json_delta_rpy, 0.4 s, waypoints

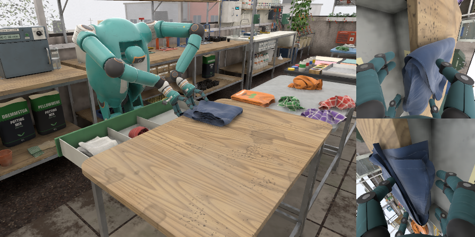R 514 55 796, 77 16 -62, -63 10 -77, 86, tips 0 -52 146, 12 50 147, -12 51 146. L 506 189 805, 77 13 -63, 64 -5 77, 86, tips 0 52 146, 12 -51 147, -12 -51 147. Base. Camera 1399 -901 1317, -65 65 -39, 71 70 -1

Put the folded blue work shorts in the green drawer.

{"right": {"position": {"x": 16.3, "y": -0.7, "z": -11.4}, "rotation": {"roll": 0.0, "pitch": -3.1, "yaw": -0.7}, "thumb": {"thumb_x": 0.0, "thumb_y": -0.1, "thumb_z": -0.1}, "index": {"index_x": 0.0, "index_y": 1.0, "index_z": 0.0}, "middle": {"middle_x": 0.0, "middle_y": -0.1, "middle_z": 0.0}}, "left": {"position": {"x": 13.4, "y": -2.8, "z": -8.6}, "rotation": {"roll": 0.0, "pitch": -2.2, "yaw": -0.4}, "grip": 0.69, "thumb": {"thumb_x": 0.0, "thumb_y": 0.3, "thumb_z": 0.0}, "index": {"index_x": 0.0, "index_y": -0.6, "index_z": 0.0}, "middle": {"middle_x": 0.0, "middle_y": -0.6, "middle_z": 0.0}}}
